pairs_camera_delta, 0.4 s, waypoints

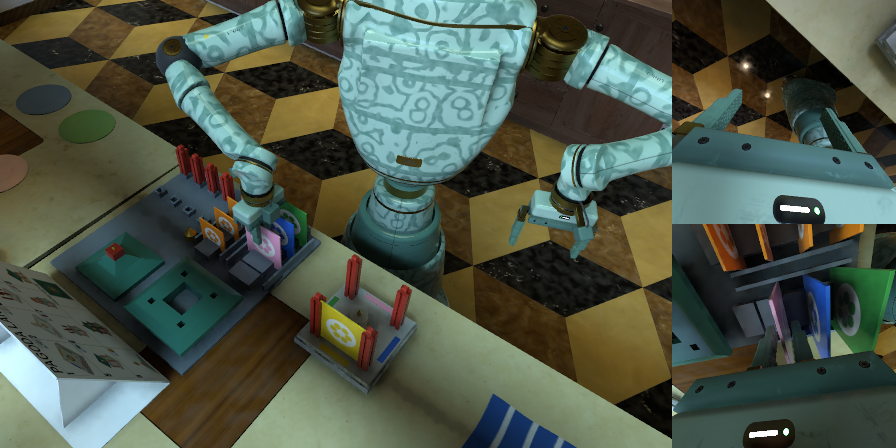R -166 24 1188, -4 67 74, 61 -58 55, 21. L 414 41 1054, -5 66 75, -97 -20 11, 110. Base. Camera 1009, 5 -67 -74

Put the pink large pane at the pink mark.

R: position x=+0 y=+5 z=+5 rotation rx=-0.1 ry=+0.0 rz=+0.0 | L: position x=+0 y=+0 z=+0 | base forward=+0 left=+0 turn_left=+0.0
